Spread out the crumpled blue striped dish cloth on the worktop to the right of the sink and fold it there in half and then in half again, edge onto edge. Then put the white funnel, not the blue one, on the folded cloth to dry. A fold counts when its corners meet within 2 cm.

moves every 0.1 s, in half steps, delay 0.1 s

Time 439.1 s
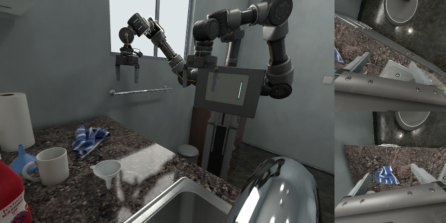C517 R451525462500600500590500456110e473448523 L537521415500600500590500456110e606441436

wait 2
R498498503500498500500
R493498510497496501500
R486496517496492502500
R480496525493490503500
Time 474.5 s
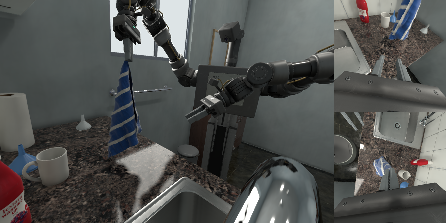C517 R470498398512592463469468410002e482449485 L526548394418557492490500599033e637488376

R539510507 L524518514500500507500
R549512510500498500500 L529522518499500509500
R555514512 L532526520499500512500
R557516513500498500500 L532528520499500512500
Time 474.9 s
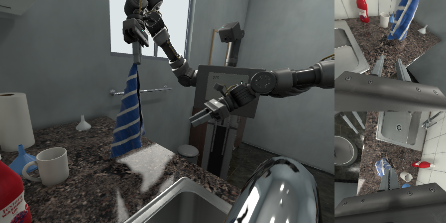C517 R480501399512592463470468410002e479449489 L532553397415552491490500599033e643495373

R557518513500496500500 L529530518499500509500
R555522512501492498500 L521530515498500506500
R552526512501490496500 L514532515499500504497
R549528510501488496500 L509532511501500503497
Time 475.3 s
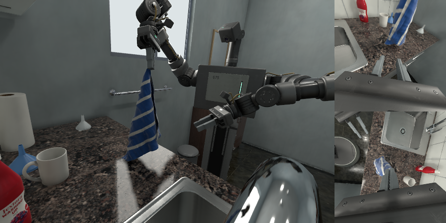C517 R490505401514592464473468409002e477450491 L537558400412547491490500599033e647503371

R548530511502486497500 L503532509e502530497
R544526511502486497500 L502528508e494522498
R538522509502488497500 L502524508e498520499
R527516507499490497500 L501516506e503518499
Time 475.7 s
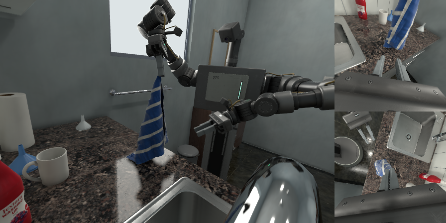C517 R500510404519592466481470407002e475453491 L537564402412547491490500599030e647510370

R517510504499494497500 L501512503e498514499
R508504503 Le498508499
hold
hold
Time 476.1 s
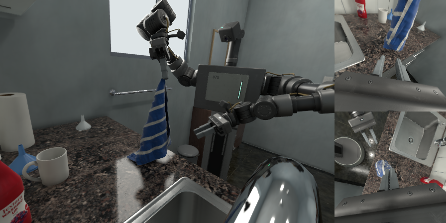C517 R503512404522592467484470406002e473454490 L537567403412547491490500599030e647513370

hold
hold
hold
hold
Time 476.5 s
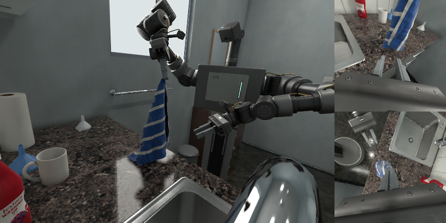C517 R503512404522592467483470406002e473454491 L537566403412547491490500599030e647513370

hold
hold
hold
hold
